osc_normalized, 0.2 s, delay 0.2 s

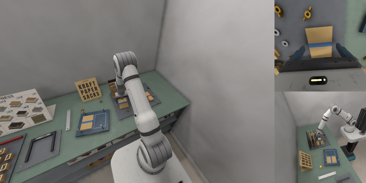R 592 5 908, -1 0 -100, 11 99 0, 109. Base. Camera -3 116 1644, 64 -29 -71, -42 -91 0

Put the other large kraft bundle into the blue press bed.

[0.000, -0.001, -0.037, 0.000, 0.000, 0.000, -0.99, 0.000, 0.000, 0.000]
